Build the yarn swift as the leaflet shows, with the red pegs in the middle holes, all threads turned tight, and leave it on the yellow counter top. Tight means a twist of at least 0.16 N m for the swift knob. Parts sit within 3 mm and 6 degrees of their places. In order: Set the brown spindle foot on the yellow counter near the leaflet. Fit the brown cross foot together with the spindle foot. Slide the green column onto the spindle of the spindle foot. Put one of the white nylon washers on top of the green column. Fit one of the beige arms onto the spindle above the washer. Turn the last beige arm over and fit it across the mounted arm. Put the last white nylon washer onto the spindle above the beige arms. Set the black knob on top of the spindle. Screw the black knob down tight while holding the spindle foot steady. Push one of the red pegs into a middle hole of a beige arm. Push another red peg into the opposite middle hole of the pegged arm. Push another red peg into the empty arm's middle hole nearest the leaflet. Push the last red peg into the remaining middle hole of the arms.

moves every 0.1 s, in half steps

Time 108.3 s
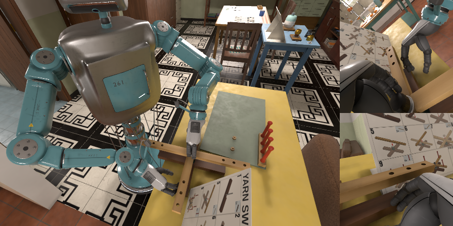C543 R497663322563572530544499410038t515520624i522573625m504574625e388604322 L516643345500600500505500600040t515481625i521426625m504426626e547605435

L501500496500386500500
L501500496500384500500
Ri498501500m500501501 L502500497500384500500
L504500498501386498500
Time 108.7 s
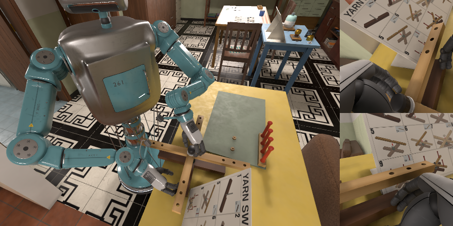C543 R497663323563572530544499410039t515520624i521574625m504574625e388604322 L516643345499600499430500571040t515481625i521426625m504426626e536613426

Rm501501501 L503500500501402498500e434512431
L498502499501424498500e464482441
L497502498503438500500e511424438
L501500498503440500500e528388433
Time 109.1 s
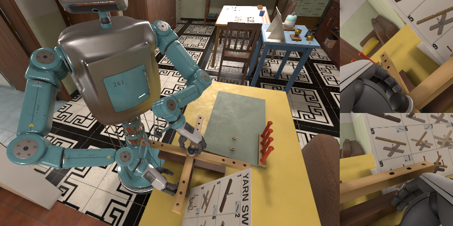C543 R497663323563572530544499410039t515520624i521574625m505574625e388604322 L515643344500600499403500524040t515481625i521426625m504426626e530608413

L507500500503422500500e510376427
Ri499501501 L506500499500400500500e476388425
Rm500501500 L506498499500388500500e452412431
L503498500500386500500e440442443
